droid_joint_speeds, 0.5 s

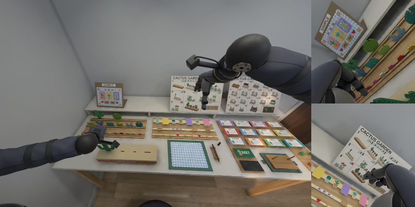R joints 100 46 -71 120 -107 98 -110, 486 -149 468, 0 0 -100, 100 0 0, 96, tips 15 -12 123, 21 106 124, 4 106 125, -13 107 122, -28 104 102. L joints 43 74 -73 136 14 -83 70, 419 339 186, 5 34 -94, -99 -10 -9, 6, tips 15 -32 124, 16 -62 126, 6 -43 74, -10 -42 64, -22 -40 59. Torso joints 809. Base. Head 5 41. Camera 133 7 729, 75 6 -66, 8 -100 0

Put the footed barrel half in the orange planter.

[0.00, 0.00, 0.00, 0.01, 0.00, 0.00, 0.01, 0.00, 0.000, 0.000, 0.000, 0.000, 0.000, 0.000, 0.000, 0.000, 0.000, 0.000, 0.000, 0.000, 0.000, 0.000, 0.000, 0.26, -0.50, 0.08, -0.51, 0.33, 0.09, -0.15, 0.95, 0.000, 0.000, 0.000, 0.000, 0.000, 0.000, 0.000, 0.000, 0.000, 0.000, 0.004, 0.003, 0.000, 0.000, 0.000, 0.000, 0.000, 0.000, 0.000, 0.00, 0.00]
